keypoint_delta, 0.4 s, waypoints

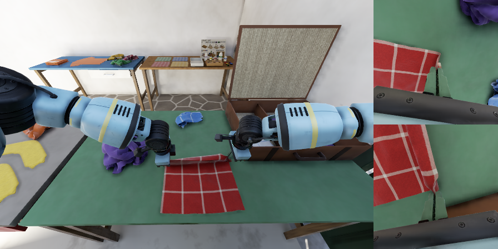R 201 480 331, -1 98 20, -6 -20 98, 2. L -88 484 310, 1 98 19, -6 -19 98, 2. Base. Head 0 41. Camera 1377, 0 66 75, 100 0 0

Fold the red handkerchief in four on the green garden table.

R503522440500498516500492523 L503522440497492526498498518 B500500500 E500500
